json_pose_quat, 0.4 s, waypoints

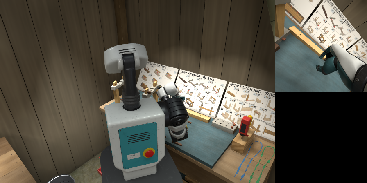R 530 -423 151, -1 -2 -100, 64 -77 1, 15, tips 15 26 124, 15 68 126, 7 43 74, -10 40 66, -21 39 59. Base. Camera -654 102 960, 87 -18 -47, -23 -97 -7
{"arm": {"position": [0.530, -0.423, 0.151], "rotation": [0.010, 0.941, 0.337, -0.006], "gripper": 0.015, "thumb": [0.015, 0.026, 0.124], "index": [0.015, 0.068, 0.126], "middle": [0.007, 0.043, 0.074], "ring": [-0.010, 0.040, 0.066], "little": [-0.021, 0.039, 0.059]}, "base": [0.000, 0.000, 0.000]}

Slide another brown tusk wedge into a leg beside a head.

{"arm": {"position": [0.499, -0.476, 0.076], "rotation": [0.001, 0.960, 0.280, 0.000], "index": [0.015, 0.069, 0.126], "middle": [0.006, 0.043, 0.074]}}
